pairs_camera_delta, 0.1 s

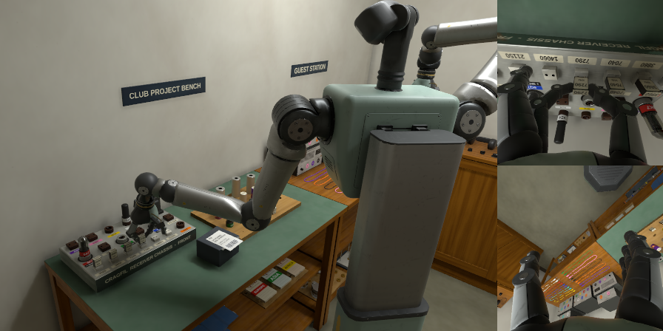R 640 -185 1402, -4 92 38, -99 2 -14, 126, tips 0 -75 145, 23 74 147, 0 74 147, -23 74 147. L -377 249 1300, -23 81 54, -66 28 -70, 16, tips 0 19 143, 23 -78 145, 0 -15 145, -23 -78 145. Base. Camera 845, 4 -92 -38

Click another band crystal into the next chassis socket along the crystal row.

R: position x=+0 y=+0 z=+0 rotation rx=+0.1 ry=+0.0 rz=+0.0 | L: position x=+0 y=+2 z=+1 grip=-15 thumb thumb_x=+0 thumb_y=-36 thumb_z=-21 index index_x=+0 index_y=+0 index_z=+0 middle middle_x=+0 middle_y=+48 middle_z=-39 ring ring_x=+0 ring_y=+0 ring_z=+0 | base forward=+0 left=+0 turn_left=+0.0
